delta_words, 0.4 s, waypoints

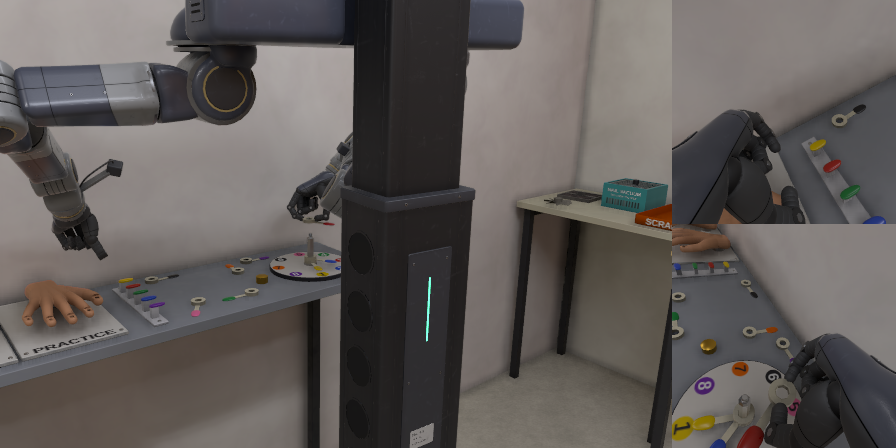R -64 386 1465, -6 92 -40, -99 0 15, 14, tips 17 26 107, 17 66 108, 6 45 63, -10 42 56, -22 42 51. L -466 377 1162, 29 94 19, 54 0 -84, 25, tips 16 -19 106, 16 -75 108, 6 -43 74, -10 -40 66, -21 -40 59. Base. Camera 1213, 0 26 97, 100 -1 0

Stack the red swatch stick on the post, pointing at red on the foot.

R right 3 up 1 near 29 ccw 24 close 14t500507497i501491496m500500499r499500501l500500500 L right 0 open 1t500501500i500500500m500500500r500500500l500500500 B500500500
